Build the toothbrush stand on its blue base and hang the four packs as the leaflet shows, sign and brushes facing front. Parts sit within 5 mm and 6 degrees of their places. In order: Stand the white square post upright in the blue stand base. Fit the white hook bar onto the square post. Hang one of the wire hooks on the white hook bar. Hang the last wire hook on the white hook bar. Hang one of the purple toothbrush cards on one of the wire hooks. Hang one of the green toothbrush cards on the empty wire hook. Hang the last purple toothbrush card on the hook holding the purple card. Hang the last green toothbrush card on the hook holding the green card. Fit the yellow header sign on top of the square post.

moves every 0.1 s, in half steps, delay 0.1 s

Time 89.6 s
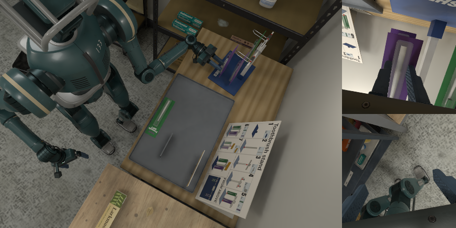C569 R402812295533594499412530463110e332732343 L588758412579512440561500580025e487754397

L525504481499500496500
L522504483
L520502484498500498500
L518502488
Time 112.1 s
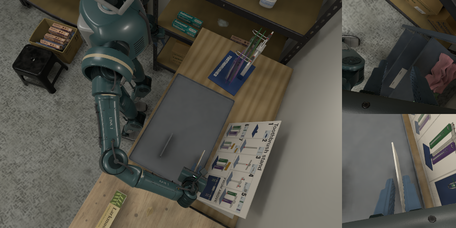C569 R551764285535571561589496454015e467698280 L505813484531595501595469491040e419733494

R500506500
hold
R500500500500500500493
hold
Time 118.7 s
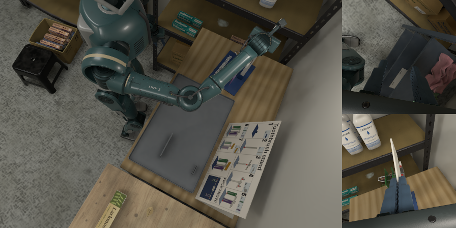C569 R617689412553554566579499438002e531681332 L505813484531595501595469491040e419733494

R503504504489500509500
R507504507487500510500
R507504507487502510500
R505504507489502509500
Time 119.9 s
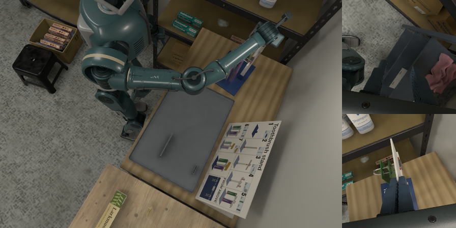C569 R620693414545570555579498438002e533675346 L505813484531595501595469492040e419733494

R500502500
hold
hold
hold
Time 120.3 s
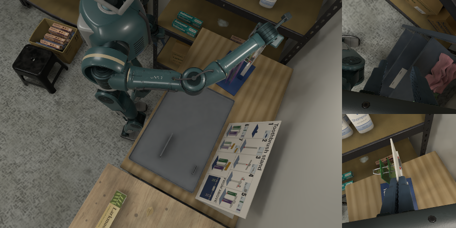C569 R619694414545570555579498438002e533675346 L505813484531595501595469491040e419733494

R504500497505500507500
R511498491510500513500
R516498488512500516500
R515498490510502513500
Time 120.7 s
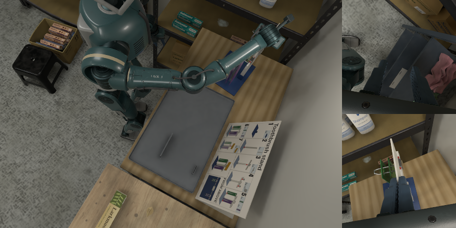C569 R621694413540570559579506439002e534675350 L505813484531595501595469491040e419733494

R507498495507502509500
R500498500502500500500
R493498505495500493500
R489498509492500487500
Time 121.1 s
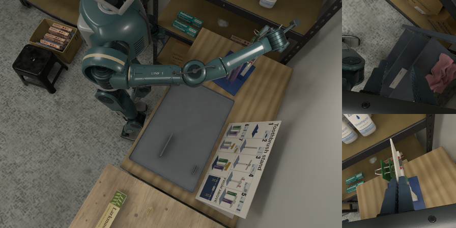C569 R622694412538570561578511439002e534675351 L505813484531595501595469491040e419733494

R489498507493500489500
hold
hold
hold
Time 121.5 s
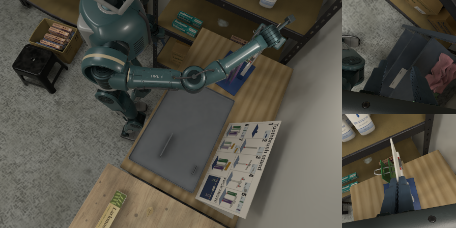C569 R621693413542570558578504438002e533675348 L505813484531595501595469491040e419733494

hold
hold
hold
hold
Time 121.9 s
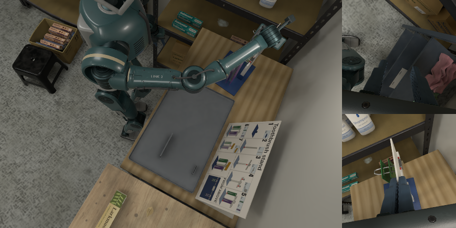C569 R621693413542570558578504438002e533675348 L505813484531595501595469491040e419733494

R500500500500500500515
hold
hold
hold
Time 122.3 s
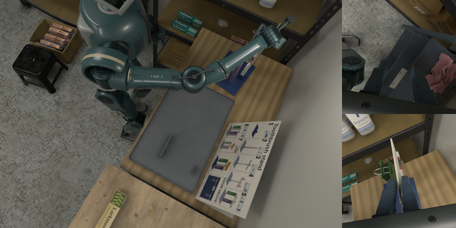C569 R621693413542570558578504438017e533675348 L505813484531595501595469491040e419733494

R496494498
R491480491
R484462480
R475448473
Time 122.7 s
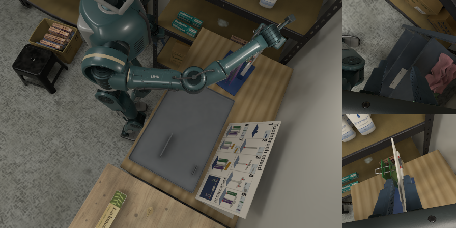C569 R619691412542570558578504438017e533674345 L505813484531595501595469492040e419733494

R458440467
R432440465
R417448468
R421460472500500500500
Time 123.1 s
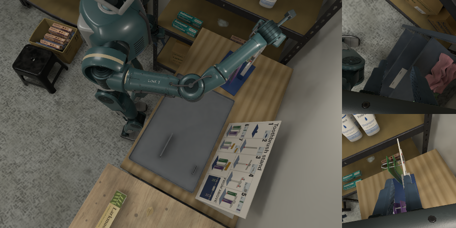C569 R608678405542570558578504438017e528669330 L505813484531595501595469492040e419733494

R440472480e474484446
R457478487
R473486493
hold
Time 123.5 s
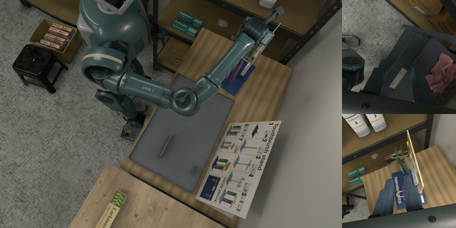C569 R596672401543570558578504438017e524667321 L505813484531595501595469491040e419733494

R498498500
hold
hold
hold
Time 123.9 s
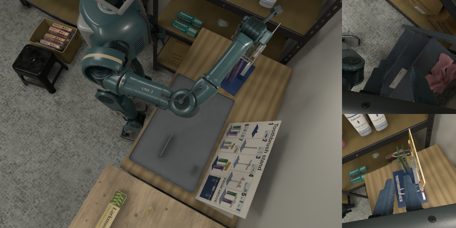C569 R595672401542570558578504438017e524667321 L505813484531595501595469491040e419733494

hold
hold
hold
hold
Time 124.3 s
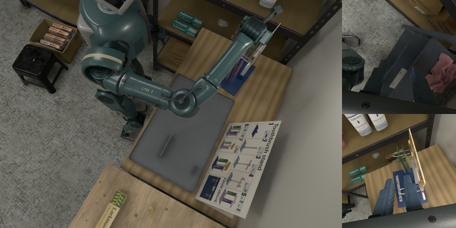C569 R595672401542570558578504438017e524667321 L505813484531595501595469491040e419733494

hold
hold
hold
hold
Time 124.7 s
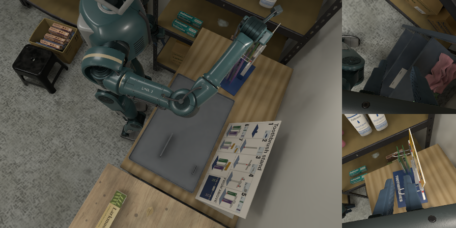C569 R595672401542570558578504438017e524667321 L505813484531595501595469491040e419733494

done
